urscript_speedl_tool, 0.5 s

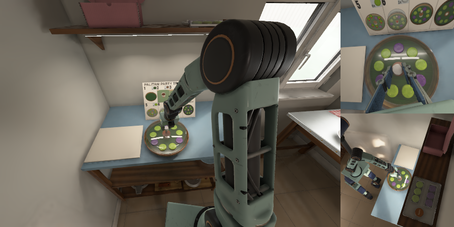R -25 567 504, -13 92 37, 95 1 31, 33. Camera 673, 0 66 75, 100 0 0

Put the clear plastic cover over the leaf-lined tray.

speedl(in_tool([-0.004, 0.000, 0.011, 0.00, 0.00, 0.00]), a=5)
rq_move(212)
